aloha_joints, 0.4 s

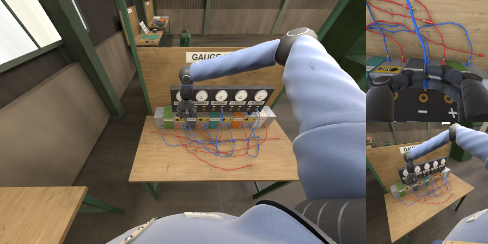R joints 99 30 -115 104 -67 -8 81, 789 -127 230, 18 -2 -98, 13 99 0, 2, tips 0 -14 160, 15 9 160, -15 13 161. Torso joints 918. Base. Camera 137 -17 882, 67 -9 -74, -14 -99 0
[1.736, 0.520, -2.004, 1.818, -1.167, -0.132, 1.411, 0.02, 0.000, -0.014, 0.160, 0.015, 0.009, 0.160, -0.015, 0.013, 0.161, 0.918, 0.000, 0.000, 0.000]

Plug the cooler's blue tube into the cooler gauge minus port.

[1.734, 0.528, -2.000, 1.789, -1.156, -0.119, 1.368, 0.00, 0.000, -0.007, 0.156, 0.015, 0.007, 0.158, -0.015, 0.006, 0.158, 0.918, 0.000, 0.000, 0.000]
